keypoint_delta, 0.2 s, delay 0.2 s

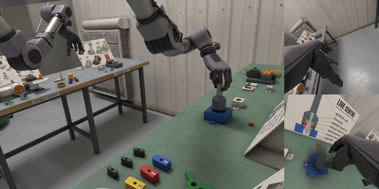R 300 308 825, 0 100 0, 42 -1 -91, 29, tips 15 25 124, 22 69 125, 5 69 126, -11 40 65, -27 38 59. L -375 162 1136, 0 100 0, -29 0 -96, 96, tips 15 12 123, 26 -105 124, 5 -106 125, -16 -106 122, -40 -102 103. Base. Camera 455, -3 36 93, 100 8 0

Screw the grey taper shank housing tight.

R499500500477500469522500533t500500500i500500500m500500500r500500500l500500500 L500500500501500501501499501 B500500500
